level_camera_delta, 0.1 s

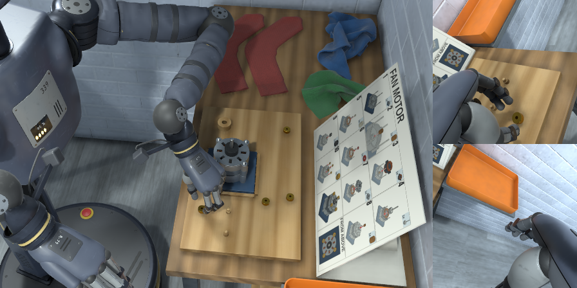R -197 772 353, 0 100 0, 92 0 -38, 96, tips 15 -12 123, 21 106 124, 4 106 125, -13 107 122, -28 104 102. L -35 992 638, 0 100 0, -71 0 71, 29, tips 15 -25 125, 23 -69 125, 6 -69 126, -10 -40 66, -21 -39 59. Camera 1049, 0 78 63, 100 0 0

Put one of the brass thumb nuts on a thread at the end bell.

R500500500500500500500 L500503500500500500499t500499500i500500501m500500500r500500499l500500500
